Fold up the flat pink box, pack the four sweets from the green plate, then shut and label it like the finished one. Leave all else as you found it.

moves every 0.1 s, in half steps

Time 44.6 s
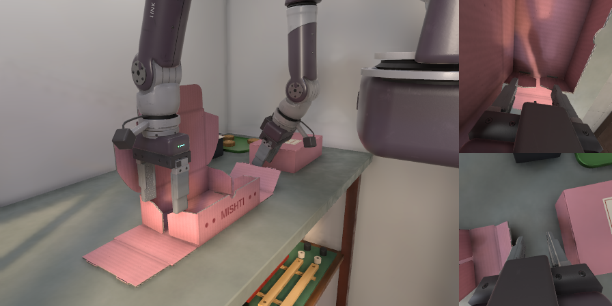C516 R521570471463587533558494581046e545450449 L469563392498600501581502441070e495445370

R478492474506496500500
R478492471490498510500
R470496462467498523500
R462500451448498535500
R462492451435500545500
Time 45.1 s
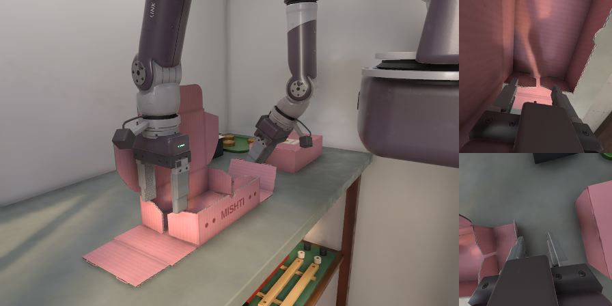C516 R514568463450585518556515581046e546449449 L469563392498600501581502441070e495445371

R467484451431498546500
R470486451434498543500
R469494450442498538500
R466498447461498526500
R465498445478498515500
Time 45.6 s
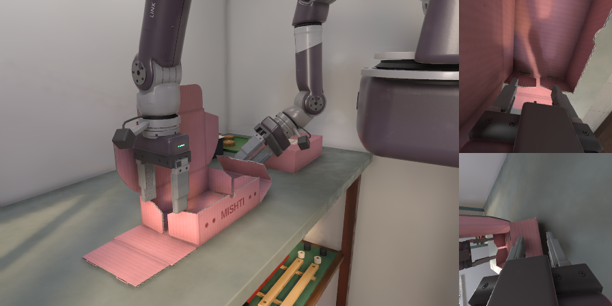C516 R506566450425562479541569559046e551460461 L469563392498600501581502441070e495445370

R465494445494500505500
R467490448506500497500 L506520492499500496504
R470488457519498488500 L504518493
R475490465530500480493 L504516493497500497506
R477498470546504473500 L504516493497500497500
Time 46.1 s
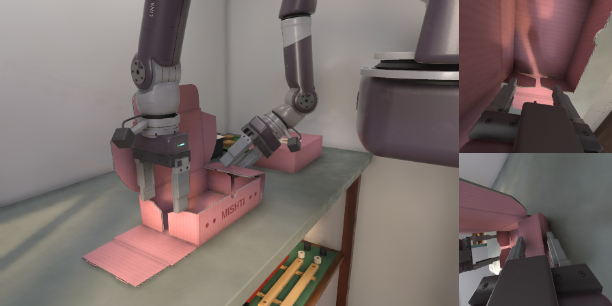C516 R498563439428568485544561565040e541455447 L469563392498600501581502441075e495445370

R478504474557506470496 L506514494
R483510483557506479500
R489514491550506489493
R494520500535506500500
R494522503521504505493
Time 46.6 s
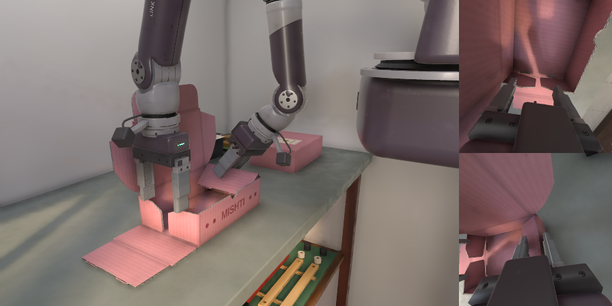C516 R495565436439575523555520581031e531452422 L469563392499600500581501441076e495445371

R496526504513502502500
R496526501514500495493
R500522508524500491496
R501518516533500488496
R504512516523502492500
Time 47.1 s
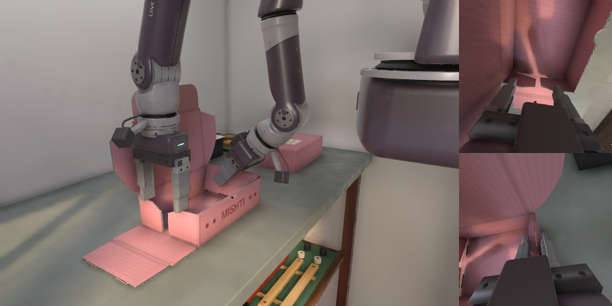C516 R495570438441571539556501583022e528459415 L469563392499600500581501441076e495445371

R503508511510502496492
R501508510
hold
R501506507501502499492
hold
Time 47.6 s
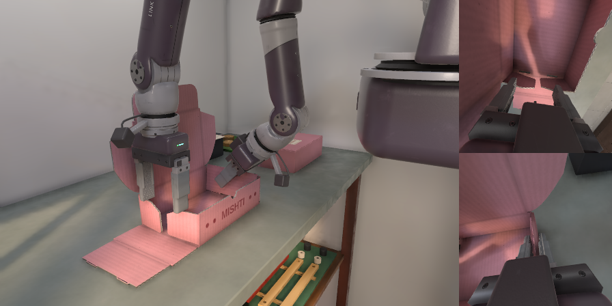C516 R495571439442571541556498583017e527460415 L469563392499600500581501441076e495445371

hold
hold
R500506506501502499493
hold
R500504506
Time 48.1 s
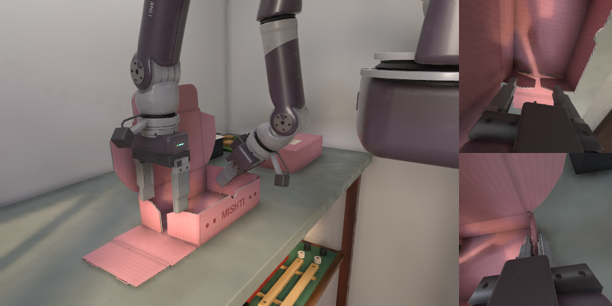C516 R495571439442571541556498583015e527461415 L469563392499600500581501441076e495445371

R500504506503502497492
hold
hold
hold
hold
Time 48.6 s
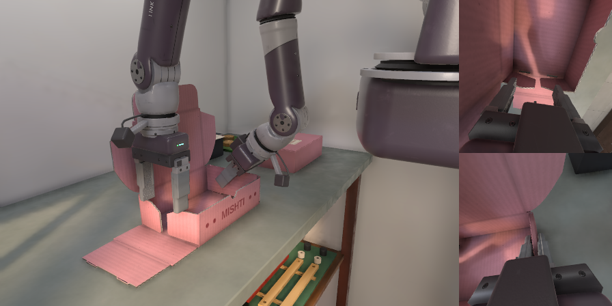C516 R496571439443571541556498583014e527461415 L469563392499600500581501441076e495445371

R498508504503500500507
R498514504
R500520506
R500524506500502497507 L506514497
R500526506 L506508497
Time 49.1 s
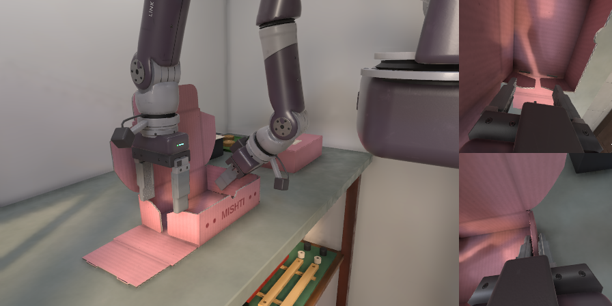C516 R495573439443571541556497583016e527462415 L469563392499600500581501441076e495445371

R500526506504500499500 L506498497499500496497
R501526507509500497500 L506484497
R500526508511500497500 L501470499499500499497
R500524508513500499500 L496466493500494500500
R500524508513500499500 L492470483500486500497
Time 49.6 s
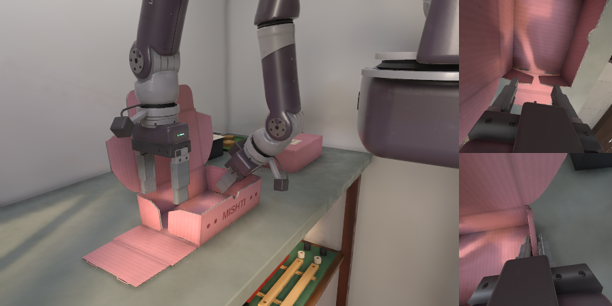C516 R496574439447573544556492582016e526463414 L470558390500600500582500443070e496441369

L487478474500466500500
R498522507508500503500 L480486470499448499497
L474494464499438499500
L467498459500434500497
L467500459499432501500
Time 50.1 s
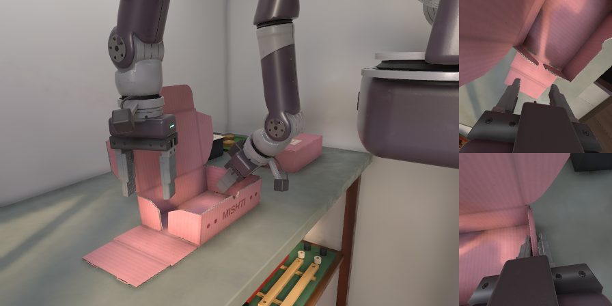C516 R496574439448573545556490582016e526463413 L464555381500600501599500485061e493438362

L470502460497432500497
L471502464499432499500
L471502464500434500497
L471500464499434501500
R498522507 L471500464499434501497
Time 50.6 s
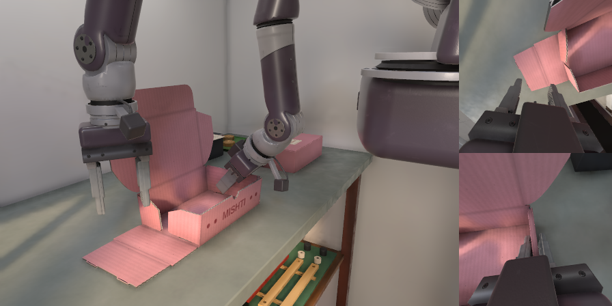C516 R496574439448573545556489582017e526463413 L457555371500600500589500545055e489438355

L473500465500434500500
L475502468500440500497
L481502477497454500500
L486500485497468500497
L492500494500484500500
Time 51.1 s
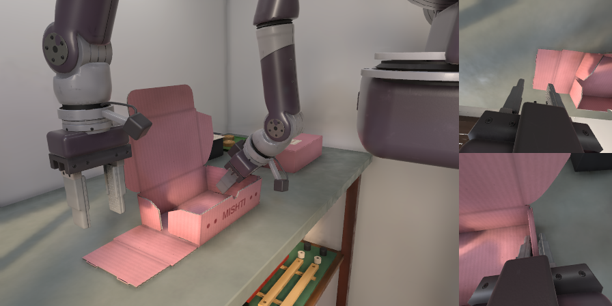C516 R496574439448573545556489582017e526463413 L452555363500600500559500581046e486439350

L496500498500494500497
hold
L500500503500502500497
hold
L500500503500500500497
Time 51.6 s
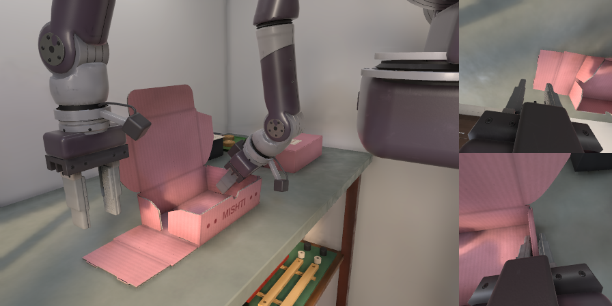C516 R496574439448573545556489582017e526463413 L451555362500600500557500582040e486439350

hold
L500500503500500500497
hold
L500500503500500500497
hold
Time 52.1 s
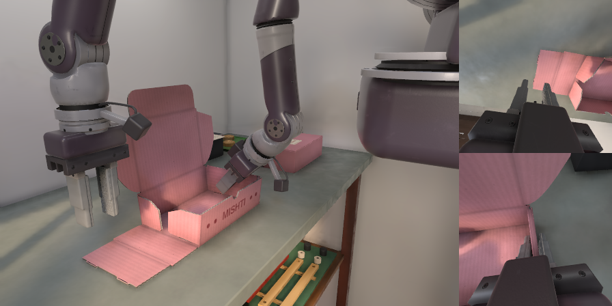C516 R496574439448573545556489582017e526463413 L451555362500600500557500582031e486439350

R498522507507500504507 L499500501497500500497
hold
R498524507 L500500503500500500497
hold
R497524508 L499500501500500500497
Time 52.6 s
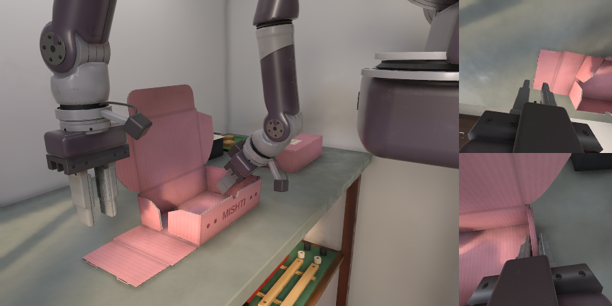C516 R496575439448573545556489582017e526463413 L452555362500600500557500582025e486439350

hold
R497524508 L498500504500500500497
L498500504
L500500503500500500497
hold
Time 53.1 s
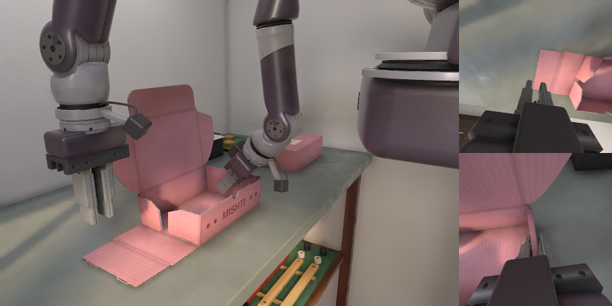C516 R496575439449573545556489582017e526463413 L451555362500600500557500582016e486439350

L499502501500500500497
hold
L498500504499500499497
L498500504
L498500504500500500497
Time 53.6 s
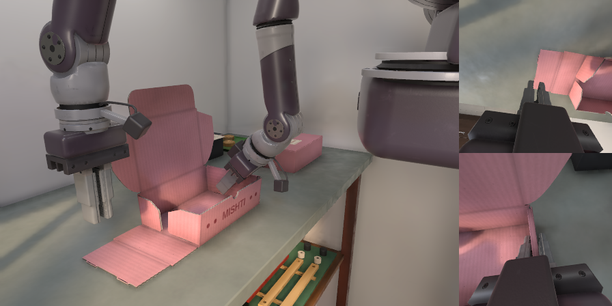C516 R496575439449573545556489582017e526463413 L451555362500600500557500582010e486439350

hold
L499500501500500500497
L499504501
L493522496
L489546488
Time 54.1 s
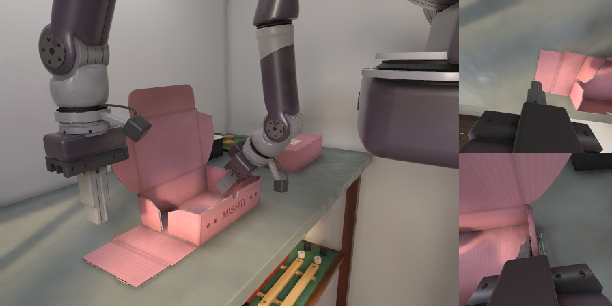C516 R496575439449573545556489582017e526463413 L451557362500600500557500582000e485441350

L488566487
L489574488
L494568494
L497554500
L500538503
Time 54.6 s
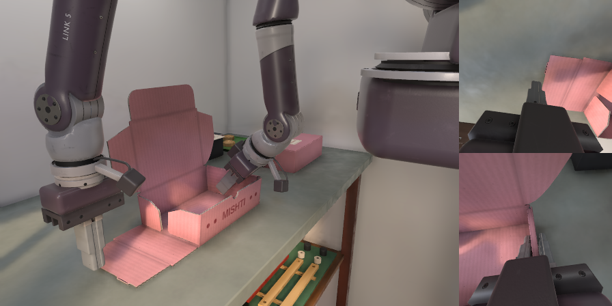C516 R496575439449573545556489582017e526463413 L449574359501600500557500582000e479454350

L500526503
L500520503
L500518503
hold
hold
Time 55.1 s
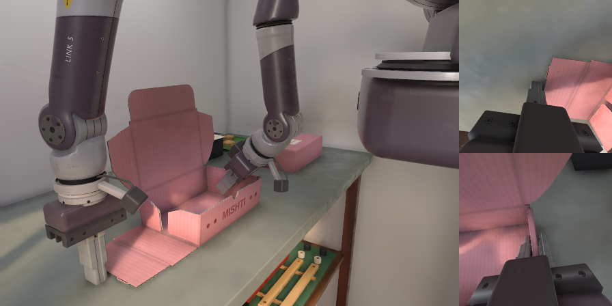C516 R496575439449573545556489582017e526463413 L449578359500600500557500582000e478459350

hold
hold
R497518508 L503502506
R497516508 L507500510
R497514508 L510500513
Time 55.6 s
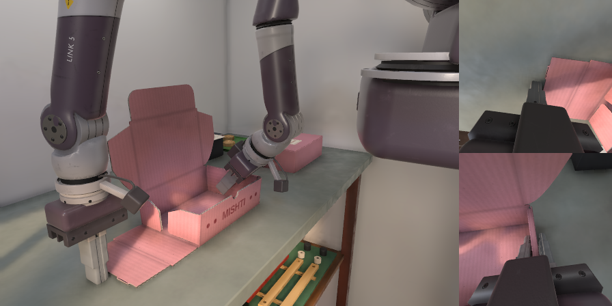C516 R496575439449573545556489582017e526463413 L450578360500600500557500582000e478458351

L507500513
L505500509
L504500507
hold
hold
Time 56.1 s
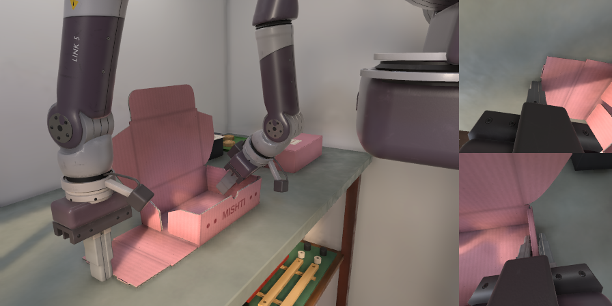C516 R496575439449573545556489582017e526463413 L451578361500600500557500582000e479458352

R496514507507500507492 L504496507
L504490507
L505482509
L508474512
L512466516
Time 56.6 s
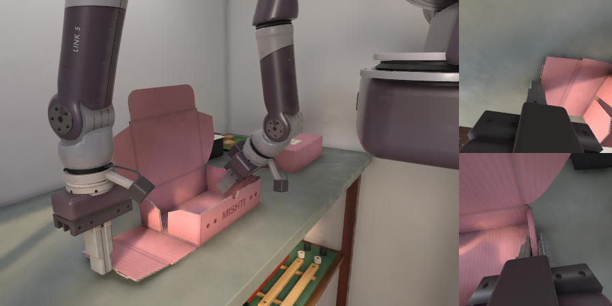C516 R496575439449573545556490582016e526463413 L451575362499600500556501583000e480455352

L515460522
L522458532
L530460540
L533470546
L533484546500500497500
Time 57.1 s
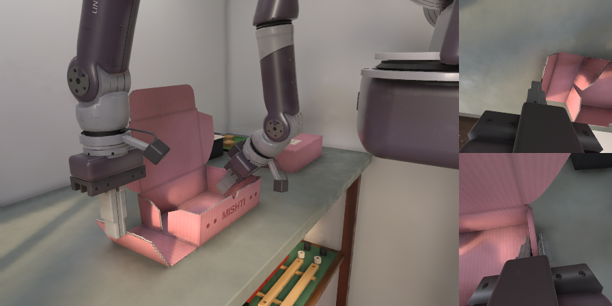C516 R496575439449573545556490582016e526463413 L456564369499600500557501582000e485446356

L527494538
L518498525501500499512
L496494496503500503500
L474488470503500509521
L456490451507500519500
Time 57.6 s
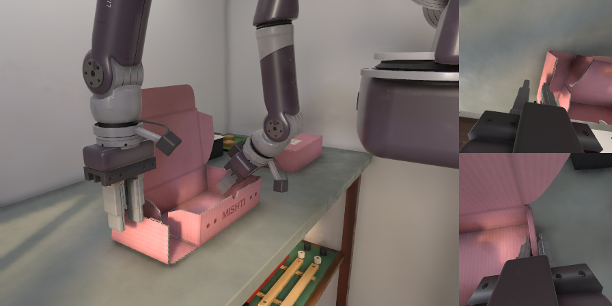C516 R496575439449573545557490582016e526463413 L457562371497600501556501583032e487443357

L448500445511500529514
L452508452512498533500
L460512466510498531500
L467514476509498530500
L476516484509498527500
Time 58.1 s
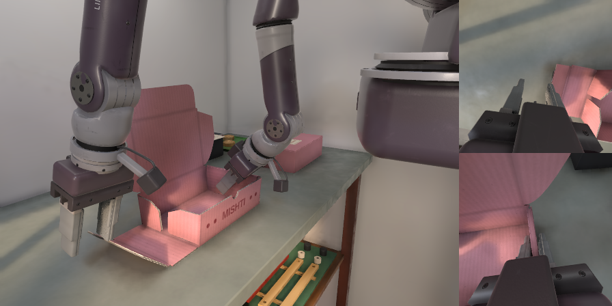C516 R496575439449573545556490582016e526463413 L446564360471595510554507584046e490446346

L486516491506498524500
L492518500508498520500
L493516504508498520500
L496510501505498514500
L499504499
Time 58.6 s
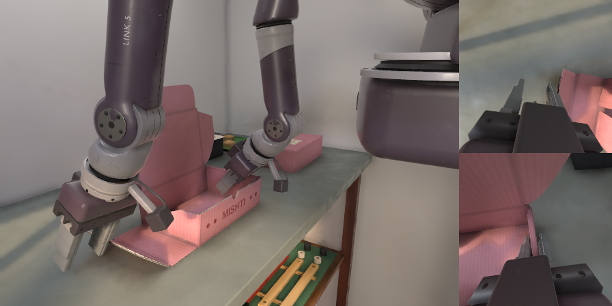C516 R496575439449573545556490582016e526463413 L444568359454588515551512585046e492453344

hold
hold
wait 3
L498500504
hold
hold
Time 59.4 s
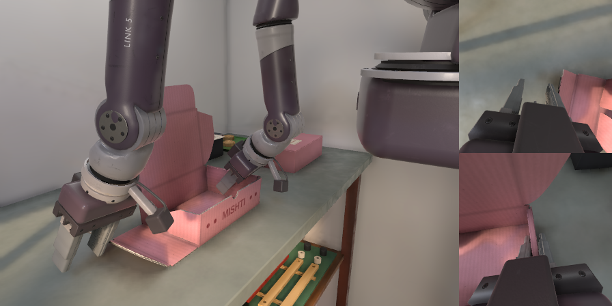C516 R496575439449573545556490582016e526463413 L444569359454588515551512585046e492453344

hold
L505500511500508503500
L511498523503514506500
L515496527508510500500
L518494527517504492500
